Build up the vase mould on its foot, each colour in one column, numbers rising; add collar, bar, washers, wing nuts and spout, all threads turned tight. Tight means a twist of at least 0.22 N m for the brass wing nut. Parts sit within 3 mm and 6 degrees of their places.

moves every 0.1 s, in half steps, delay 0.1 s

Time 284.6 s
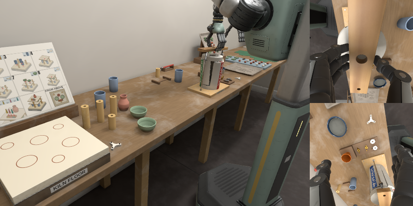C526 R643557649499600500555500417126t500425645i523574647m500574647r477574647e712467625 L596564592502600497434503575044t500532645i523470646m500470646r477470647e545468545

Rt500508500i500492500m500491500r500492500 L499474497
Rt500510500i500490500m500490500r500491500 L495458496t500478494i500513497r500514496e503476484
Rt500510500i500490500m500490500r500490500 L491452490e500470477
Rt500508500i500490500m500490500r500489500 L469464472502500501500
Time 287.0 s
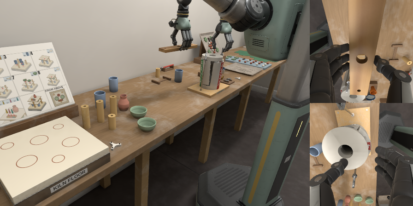C526 R603563584500600501575500433057t500462645i523537647m500536647r477537646e663460618 L538556548500600500434500575044t500532645i523470646m500470646r477470647e517471480

hold
hold
hold
R506498502 L504496501
L506496502
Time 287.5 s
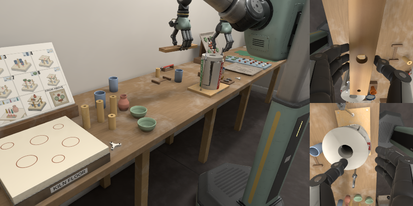C526 R604563584500600500575500433057t500462645i523537647m500536647r477537646e663460618 L539556548500600500434500575044t500532645i523470646m500470646r477470647e517471479

hold
hold
hold
L499492510500498500500
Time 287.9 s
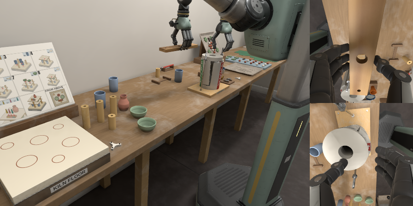C526 R604563584500600500575500433057t500462645i523537647m500536647r477537646e664460618 L539556549500600500434500575044t500532645i523470646m500470646r477470647e517471480

L496490524
L490506552499498502500
L482526574499496502500
L480540588500494500500
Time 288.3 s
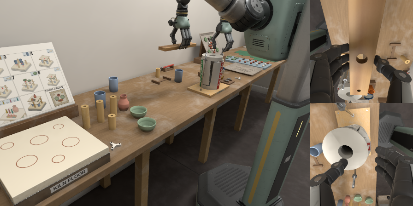C526 R604563584500600501575500433057t500462645i523537647m500536647r477537646e664460618 L537556554500600500433500574044t500532645i523470646m500470646r477470647e518469486

L477548589500494500500e508506592
L479550584
L479550584502496501500
L481552584502494501500
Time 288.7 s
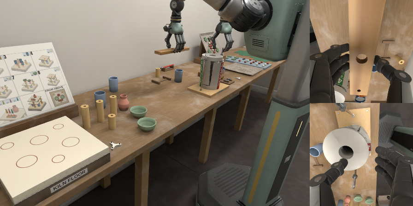C526 R604563584500600500575500433057t500462645i523537647m500536647r477537646e664461618 L532566574500600499430501572044t500532645i523470646m500470646r477471647e519470506

L479554584
L479556584501496503500e514552586
L480558582501494503500
L482562576
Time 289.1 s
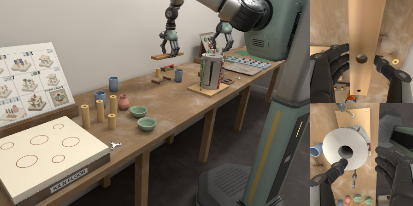C526 R604563584500600501575500433057t500462645i523537647m500536647r477537646e664460618 L527578593500600499428501569044t500532645i523470646m500470646r477471647e522479525

L483564572502496501500e530564578
L485570567e531578574
L486576559500496500500
L488582547
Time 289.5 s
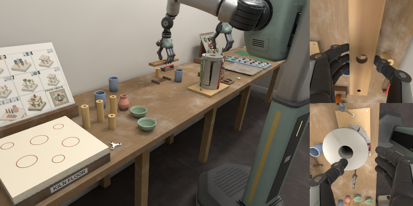C526 R604563584500600501575500433057t500462645i523537647m500536647r477537646e664460618 L522594610501600499426501567044t500532645i523470646m500470646r477471647e528493541

L492582535e540584550
L495564520
L498544506501498503500
L500528500
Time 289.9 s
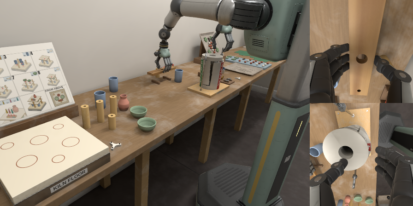C526 R604563584500600500575500433057t500462645i523537647m500536647r477537646e664460618 L520610618501600498425502566044t500532645i523470646m500470646r477471647e536509552

L503528497
L503532497
L503536497
L501528498
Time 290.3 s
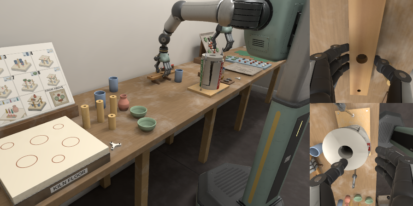C526 R604563584500600501575500433057t500462645i523537647m500536647r477537646e664460618 L520619618500600498424501566044t500532645i523470646m500470646r477471647e537514553

L503518497
L503506497
L503500497
hold
